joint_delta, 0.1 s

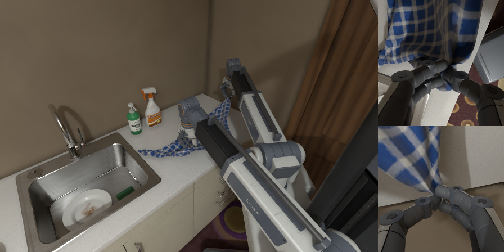R joints 79 105 148 -5 -85 -33, 157 -793 1090, -1 -34 -94, 69 -68 24, 0, tips 0 -8 143, 12 1 144, -12 2 145. L joints -54 104 140 4 -92 23, 384 -323 1071, 6 -21 -98, -85 51 -16, 0, tips 0 12 144, 12 1 145, -12 -2 144. Torso joints 666. Camera 323 340 1675, 6 -80 -60, -100 -7 -1

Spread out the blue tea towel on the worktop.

R508546485459449494500t500527482i500481488m500479487 L520548482536476466501t500471482i500522486m500519489
